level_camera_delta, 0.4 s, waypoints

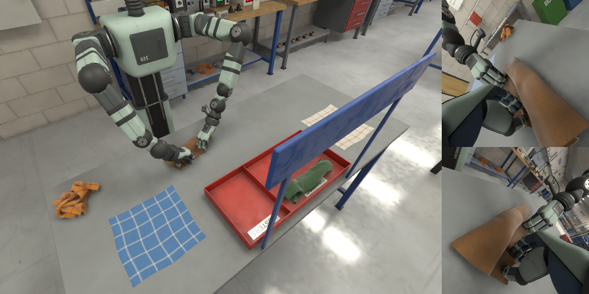R -173 758 635, 1 100 0, 64 0 76, 26, tips 13 21 104, 18 59 104, 3 59 105, -11 59 103. L -87 757 746, 1 100 1, 60 -2 80, 16, tips 13 -27 103, 17 -54 105, 3 -55 104, -10 -51 102. Base. Camera 770, -1 72 69, 100 1 0

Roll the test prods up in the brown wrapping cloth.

R500505500500500500474t503525492i499485497m500491497r500494500 L502504502501500500484t502477491i500514496m500509498r500503500 B500500500
